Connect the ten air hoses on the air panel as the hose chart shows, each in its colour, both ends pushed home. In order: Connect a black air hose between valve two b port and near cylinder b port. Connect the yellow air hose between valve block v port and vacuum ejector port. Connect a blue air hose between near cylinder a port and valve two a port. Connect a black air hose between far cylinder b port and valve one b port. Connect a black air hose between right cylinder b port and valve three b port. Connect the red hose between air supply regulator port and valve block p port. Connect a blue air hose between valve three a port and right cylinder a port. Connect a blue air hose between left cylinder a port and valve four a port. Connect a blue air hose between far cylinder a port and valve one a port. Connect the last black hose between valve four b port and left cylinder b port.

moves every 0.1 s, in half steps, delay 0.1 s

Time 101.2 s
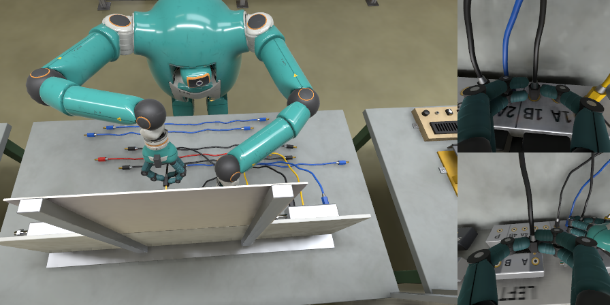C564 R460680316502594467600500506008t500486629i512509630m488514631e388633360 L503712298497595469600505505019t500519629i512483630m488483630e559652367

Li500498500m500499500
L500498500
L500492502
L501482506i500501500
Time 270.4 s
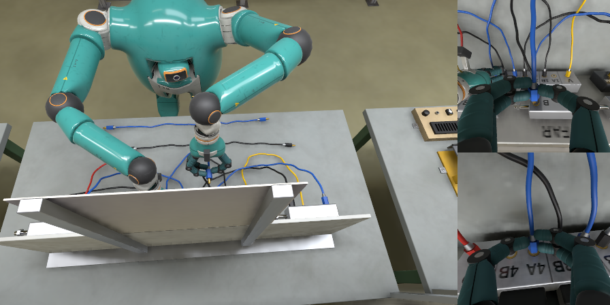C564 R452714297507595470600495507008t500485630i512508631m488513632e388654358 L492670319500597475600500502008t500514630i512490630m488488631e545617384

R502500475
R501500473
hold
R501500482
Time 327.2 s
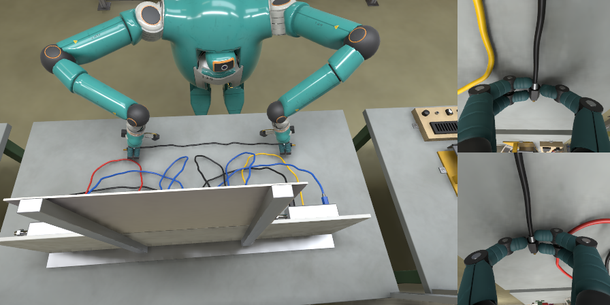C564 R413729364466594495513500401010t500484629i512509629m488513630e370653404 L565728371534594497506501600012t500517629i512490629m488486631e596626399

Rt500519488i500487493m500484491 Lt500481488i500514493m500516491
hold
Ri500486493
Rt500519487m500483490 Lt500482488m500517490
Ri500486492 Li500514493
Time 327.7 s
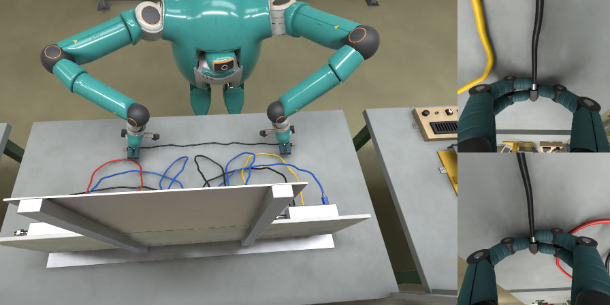C564 R413729364466594495513500401008t500486629i512509629m488514631e370653404 L565728371534594497506501600009t500514629i512490629m488486631e596626399

hold
R500502502
R500494502500498502500 L500496502
R502482502500496502500 L498484502502502500500
R506462499500490500500t500518488i500486492m500483491 L494462499500508500500i500513493m500517491
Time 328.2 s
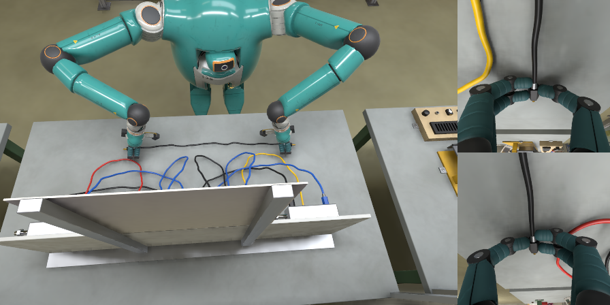C564 R413728365466594495514500401008t500486629i512509630m488514631e370653404 L565727372534594498506500600008t500514629i512491629m488487631e596626400

R508446501500484500500t500514491i500489494m500486493 L487442498500512500500t500486491i500510495m500514493
R510440498500476500500e499484506 L481428497502522498500e495456519
R513440495500468500500i500489494e498466509 L477420494504530497500e491454520
R513444494500466500500t500514491 L474420491504534497500e496460521
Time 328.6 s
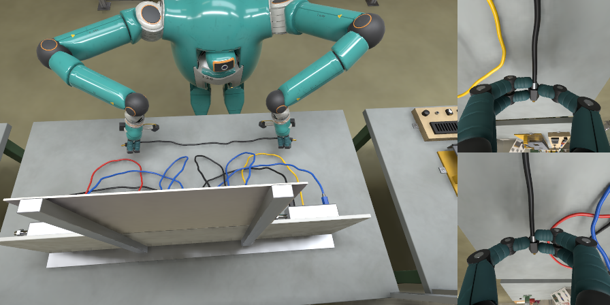C564 R415716364467594490528500404008t500486629i512509630m488514631e370649405 L562713371534594494519500598008t500514629i512490630m488487631e597619403

R515444493500464500500 L474424491502534498500e493464520
R517448491502464500500 L470432489502532500500
R520450488502464500500 L465440488502532500500
R526456485500462500500 L461448485502532498500
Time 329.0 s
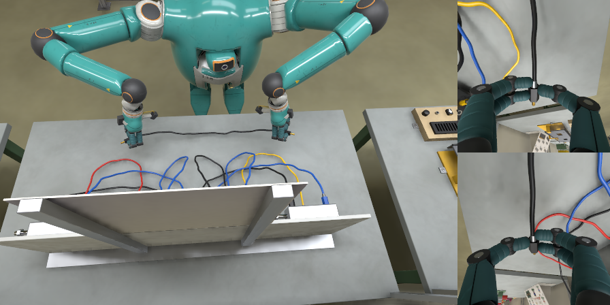C564 R419704362471594482553500415008t500486629i512509630m488514631e369642407 L556697369532594487543498590008t500514629i512491630m488488631e596611408

R528458485500462500500 L456452482502530498500
R532460484500464500500 L447460479502532498500
R535462481500464500500 L439466477502534500500
R537464479500462500500 L434472474502534500500e456488482
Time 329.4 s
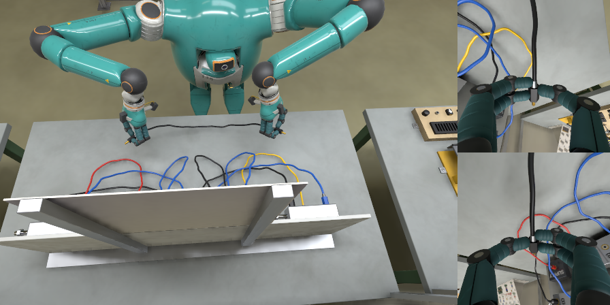C564 R425695358477594475575500434008t500486629i512509630m488514631e371639406 L545688364530593480564496577008t500514629i512491630m488488631e591607407

R538466477500464500500 L432480474502532500500e450488481
R540468476500464500500 L428482473502532500500
R542468476500464500500 L428482473502532500500
R542468476498464500500 L425482471502534500500
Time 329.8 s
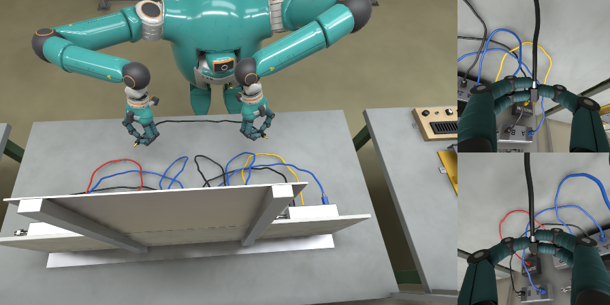C564 R434688353485594470590500457008t500486629i512509630m488514631e374638402 L529682358525594475581494559008t500514629i512491630m488488631e580605403

R540470476498464500500 L424484471502536500500
R536472477500464500500e517490485 L422482472502536500500e443502480
R534472477500466500500e518488487 L420480472502536500500e446500486
R531472480500468500500 L420480474500538500500
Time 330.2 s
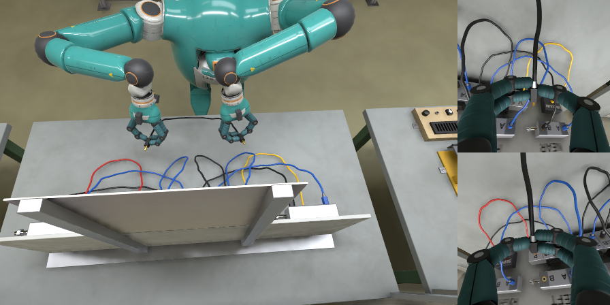C564 R443681348494594467599501483008t500486629i512509630m488514631e378637398 L512678352519594471593492535008t500514629i512491630m488488631e569606398

R529474480500470500500 L425484477500536500500
R521478484500476498500 L436484481500530500500
R514484487500484498500 L448486485502524500500
R509490492500490500500 L466492490500516500500
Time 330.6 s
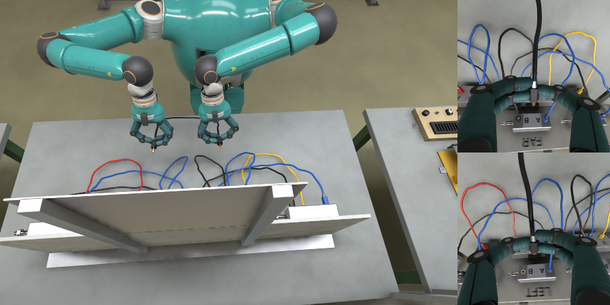C564 R449676344501594467600500503008t500486629i512509630m488514631e381636395 L497675347511594468599492511008t500514629i512491630m488488631e558607394

R506494497500494500500 L479496494500510500500
hold
L498498498
R500500500 L500500500
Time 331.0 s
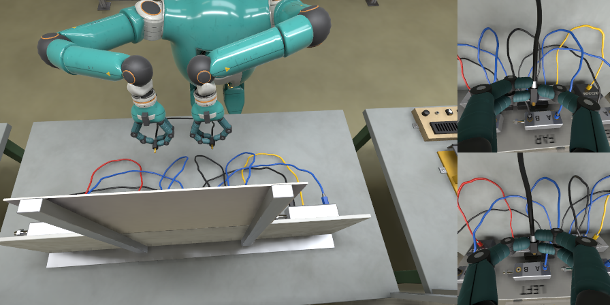C564 R450675343502594467600500507008t500486629i512509630m488514631e382635394 L493674346510594468600491505008t500514629i512491630m488488631e555609393

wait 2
L500500500 B501498500
B502493500
B504487500
B505482500
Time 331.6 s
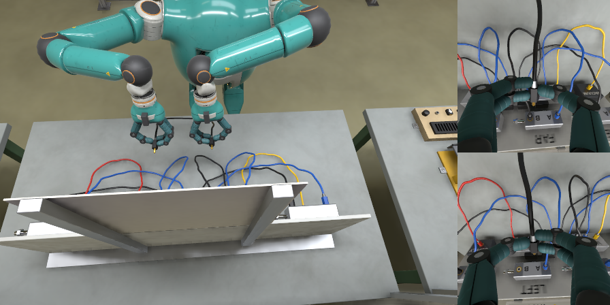C564 R449674343502594467600500507008t500486629i512509630m488514631e381635394 L492673345509594468600492505008t500514629i512491630m488488631e554609393

B507478500
B508474500
B509471500
B509468500
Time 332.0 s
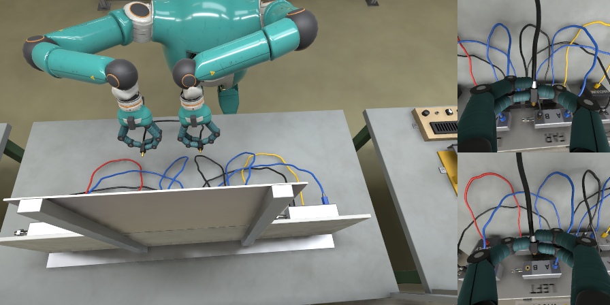C564 R440675339502594467600500507008t500486629i512509630m488514631e372635390 L483674342509594468600492505008t500514629i512491630m488488631e545609389

B510466500
B510464501
B511464501
B511464500
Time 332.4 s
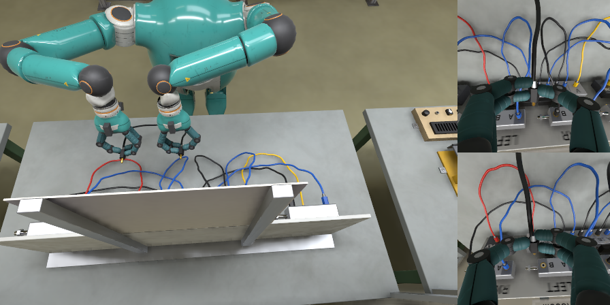C564 R425675334502594467600500507008t500486629i512509630m488514631e358635385 L468674336510594468600492505008t500514629i512491630m488488631e530609384

B511465500
B510466500
B509468500
B508471500
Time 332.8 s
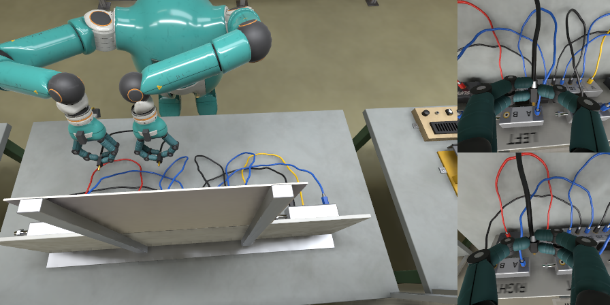C564 R410675328503594467600500507008t500486629i512509630m488514631e342635379 L453674330510594468600491505008t500514629i512491630m488488631e515609378

B508474500
B507478500
B505483500
B503488500
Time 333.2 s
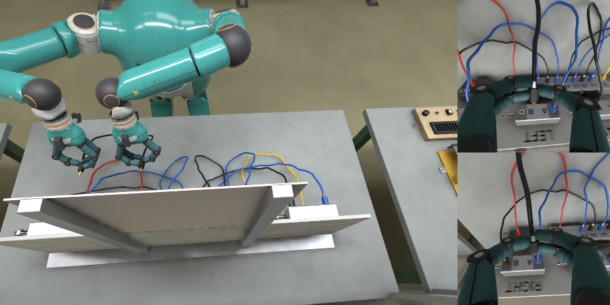C564 R398675324503594467600500507008t500486629i512509630m488514631e331635375 L442674326510594468600491505008t500514629i512491630m488488631e504609374

B502493500
hold
hold
hold
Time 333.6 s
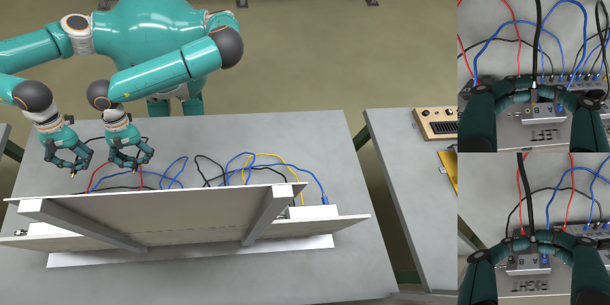C564 R395675322503594467600500507008t500486629i512509630m488514631e328635374 L438674325510594468600491505008t500514629i512491630m488488631e500609373

hold
hold
hold
hold
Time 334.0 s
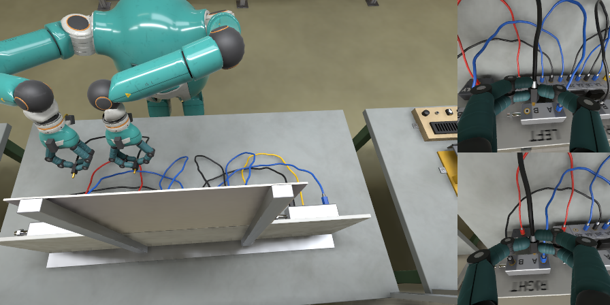C564 R395675322503594467600500507008t500486629i512509630m488514631e328635374 L439674325510594468600491505008t500514629i512491630m488488631e500609373

R500496498 L501502492
R499492494 L499504482
R499486492 L500512467
R498484490 L502522455
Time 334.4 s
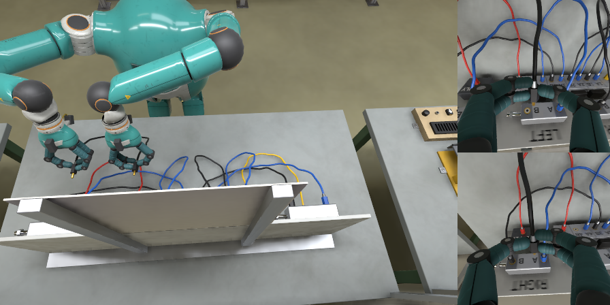C564 R395674322503594467600500507008t500486629i512509630m488514631e328635373 L438674323510594468600492505008t500514629i512491630m488488631e500609372

R498488490 L504546455
R499492492 L505572462
R501494494 L506588468e496544480
R501496492 L507592472e494546481
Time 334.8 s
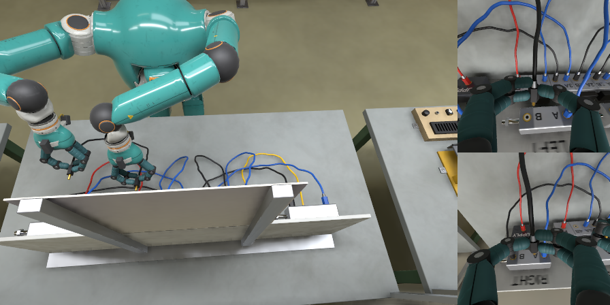C564 R395671320503594467600500507008t500486629i512509630m488514631e329634373 L439684314510594468599491505008t500514629i512491630m488488631e498617368

R501500486 L507590472t500485490i500512493m500514492e493546483
R502504479 L507586472t500485491i500511494m500514493
R502506475 L507570472t500485490i500512493
R501508473 L506556477t500485491
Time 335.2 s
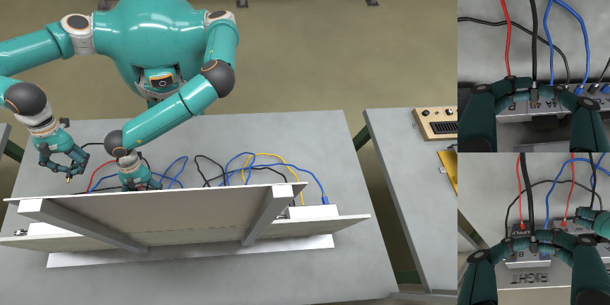C564 R395671317503594467600500507008t500486629i512509630m488514631e330635372 L441703308510594468599491505008t500514630i512491631m488488631e495628364

R502504477 L503534483
R499504486 L502520489
R499502494
L500504498
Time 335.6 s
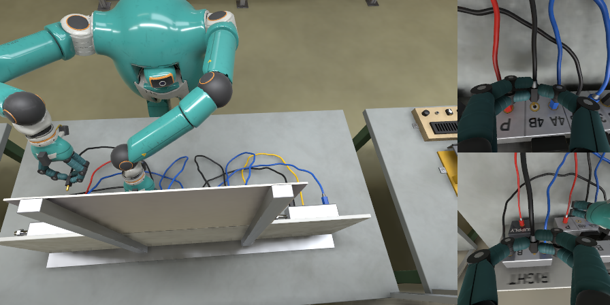C564 R395672312502594467600500507008t500486629i512509630m488514631e332636370 L442712304510594468599491505007t500514630i512491631m488488631e494634362

R502500500
hold
hold
hold
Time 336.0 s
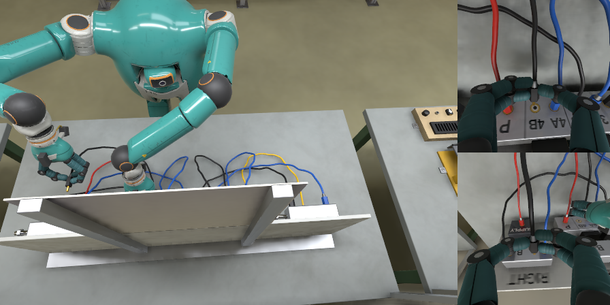C564 R396672312502594467600500507008t500486629i512509630m488514631e332636370 L442713303510594468599491505007t500514630i512491631m488488631e494635362

hold
L503496493512500500500
L503492485525500502500
L505492483529498503500
L503494483529498501500
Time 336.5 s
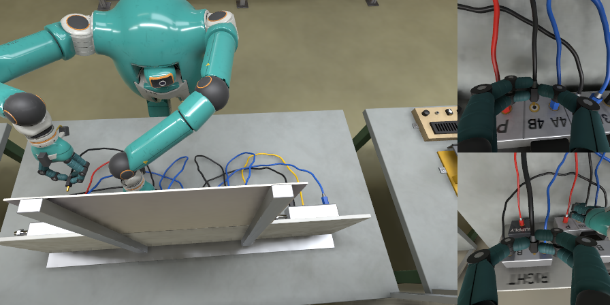C564 R396672312502594467600500507008t500486629i512509630m488514631e332636370 L442712302509597479600492504007t500514630i512491631m488488631e492638362

L503496485518500501500
L501502486
L503508481
R500500500 L503512481
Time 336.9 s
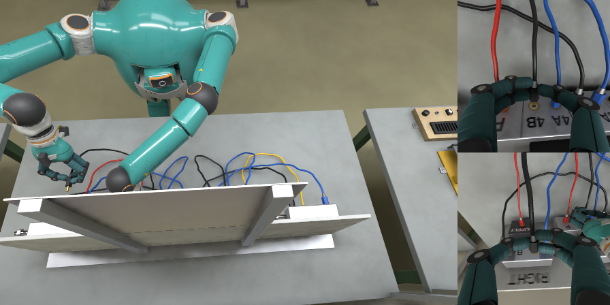C564 R396672312502594467600500507008t500486629i512509630m488514631e332636370 L443712298508599490600492504007t500514630i512491631m488488631e485644361

L501506486
L502500487
L501498492
L501498492t500484489m500514492
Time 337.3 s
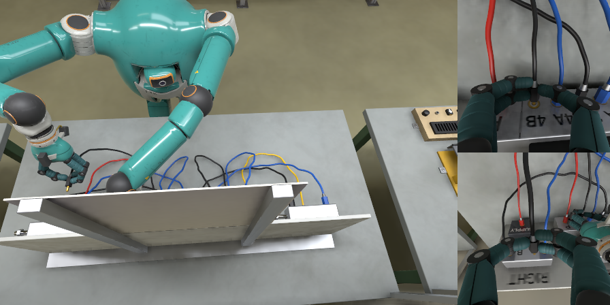C564 R396672312502594467600500507008t500486629i512509630m488514631e332636370 L443713296508599490600492504007t500514630i512491631m488488631e481647362

Lt500482488i500513492m500516491
Lt500481486i500515490m500517490
Lt500480485i500516490m500518489
hold
L501498492
L502498487
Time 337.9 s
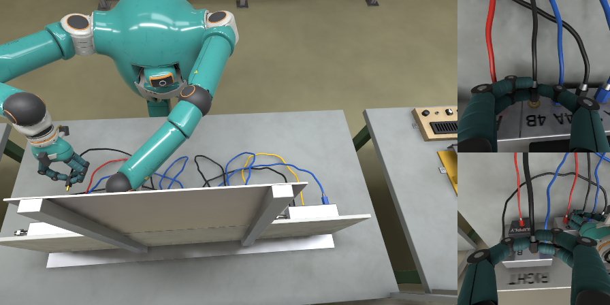C564 R396672312502594467600500507008t500486629i512509630m488514631e332636370 L443713296509599491600492504007t500514630i512491631m488488631e480647362

L501498484
L503500481
L502500479498500500500
L504500477
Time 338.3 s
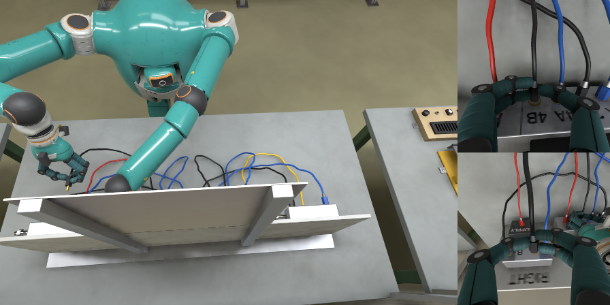C564 R395672312502594466600500507008t500486629i512509630m488514631e332636370 L443712294509599491600492504007t500514631i512491631m488489631e476649363

L506500477
hold
hold
hold
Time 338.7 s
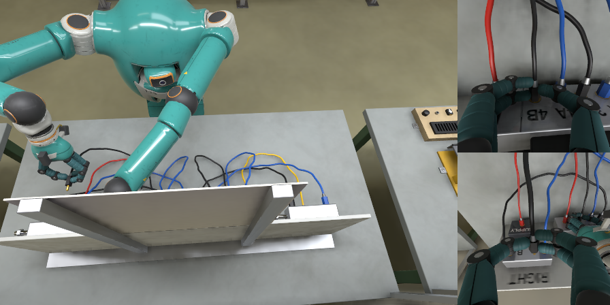C564 R395672312502594466600500507008t500486629i512509630m488514631e332636370 L443712293509599491600491504007t500514631i512491631m488489631e470652365

hold
L502500491
L502500502
L503500506
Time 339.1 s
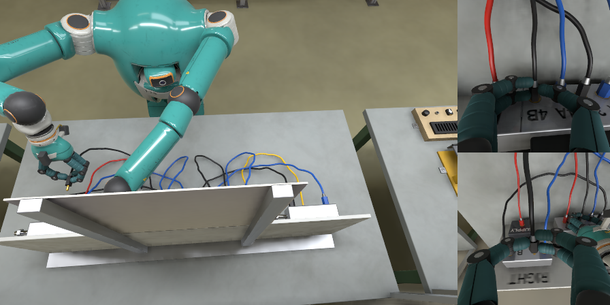C564 R395672312503594466600500507008t500486629i512509630m488514631e332636370 L443712293509599490600491504007t500514631i512491631m488489631e472651364

hold
hold
hold
hold
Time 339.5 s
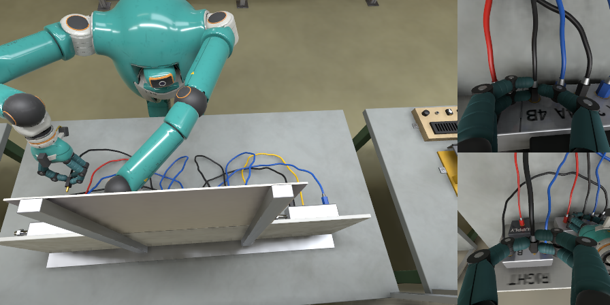C564 R395673312503594467600500507008t500486629i512509630m488514631e332636370 L443712293509599490600491504007t500514631i512491631m488488632e477649363

Lt500479485m500518489
Lt500485489i500510493m500512492
Lt500497495i500498497m500501496
Lt500506499i500490500m500493499
Lt500508499i500489500m500492499
Lt500508500i500491501m500493500
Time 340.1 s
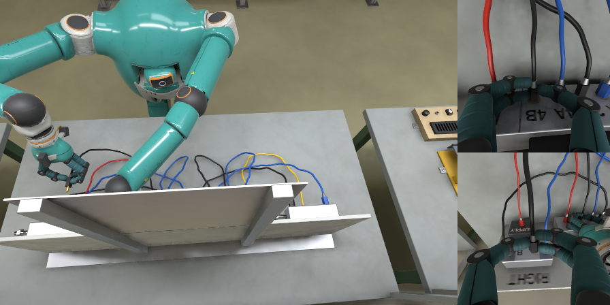C564 R396672312502594467600500507008t500486629i512509630m488514631e332636370 L443712293509599490600491504010t500515629i512488630m488486630e477649363

Lt500506501i500496500m500497500
Lt500503501i500499500
L500500500m500499501
L500494500t500501501
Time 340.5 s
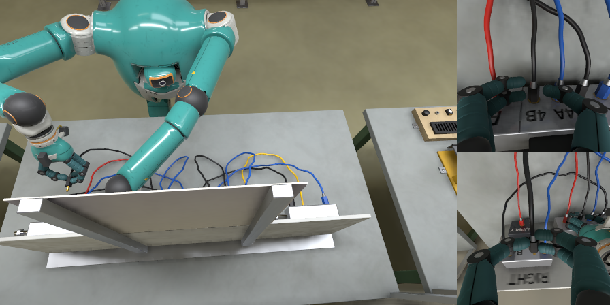C564 R395672312502594467600500507008t500486629i512509630m488514631e332636370 L443712294509599490600492504024t500522629i512480631m488481630e478649363

L498482502
L497462505t500499500
L497442507t500498500e505458503
L501426518498496500500
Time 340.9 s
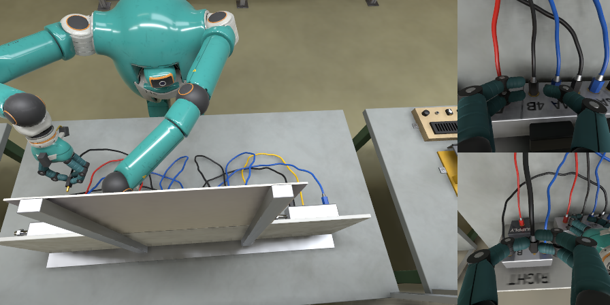C564 R396672312502594467600500507008t500486629i512509630m488514631e332636370 L443706294509599490600492504024t500522630i512480631m488481631e479646362

L506414531494492501500
R508498501 L512410545492488501500
R518498499 L517410550492486501500
R532490498 L520410551492486501500e555420524
